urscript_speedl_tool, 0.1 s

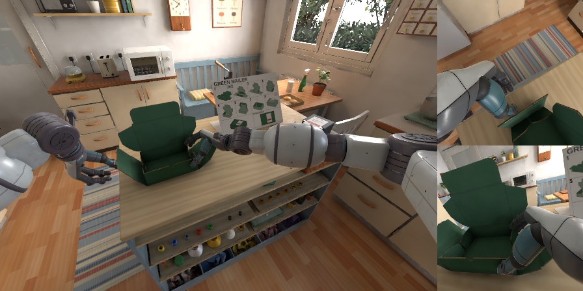R -119 488 580, -72 68 -11, -27 -14 95, 105, tips 21 -5 153, 30 121 155, 6 121 155. L -401 465 450, 47 76 46, 78 -60 19, 37, tips 21 -29 153, 30 -86 155, 6 -87 154. Base. Head -19 38. Camera 550, 0 61 79, 100 0 0

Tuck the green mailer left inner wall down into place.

speedl(in_tool([0.000, 0.000, 0.000, 0.00, 0.00, 0.00]), a=5) # right
rq_move(63) # right
set_thumb([0.000, 0.026, 0.005]) # right
set_index([0.001, -0.019, 0.007]) # right
set_middle([-0.009, -0.012, -0.001]) # right
speedl(in_tool([0.008, 0.109, 0.034, 0.00, 0.00, 0.00]), a=5) # left
rq_move(175) # left
set_thumb([0.000, 0.000, 0.000]) # left
set_index([0.000, 0.000, 0.000]) # left
set_middle([0.000, 0.000, 0.000]) # left
set_base([0.000, 0.000, 0.00])
set_head([0.00, 0.00])
